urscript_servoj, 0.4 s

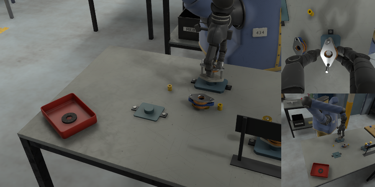R joints 3 137 21 135 -69 40 10, 467 -408 83, 6 -13 -99, -77 62 -13, 46, tips 0 -34 177, 15 35 179, -15 34 179. Torso joints 371. Base. Camera 1474 -818 773, -80 10 -59, 19 98 -8
servoj([0.0519, 2.3996, 0.3644, 2.3628, -1.2096, 0.6945, 0.1711])
rq_move(178)
set_thumb([0.000, -0.034, 0.177])
set_index([0.015, 0.035, 0.179])
set_middle([-0.015, 0.034, 0.179])
set_torso([0.371])
set_base([0.000, 0.000, 0.0000])

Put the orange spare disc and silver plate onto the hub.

servoj([0.0598, 2.3464, 0.3288, 2.3092, -1.2038, 0.7746, 0.0607])
rq_move(202)
set_thumb([0.000, -0.021, 0.173])
set_index([0.015, 0.026, 0.177])
set_middle([-0.015, 0.025, 0.177])
set_base([0.000, 0.000, -0.0003])
